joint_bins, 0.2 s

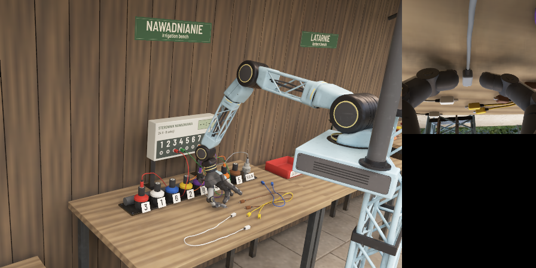R joints 17 79 8 81 -22 48 101, 630 -145 11, -43 -3 -90, -9 -99 8, 26, tips 0 -25 158, 30 125 157, 0 24 160, -30 124 157. Torso joints 776. Camera -219 1374 868, 53 -80 -28, -82 -57 8

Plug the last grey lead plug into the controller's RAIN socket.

128 128 128 127 128 128 128 29 128 132 128 128 128 128 128 124 128 128 128 128 128
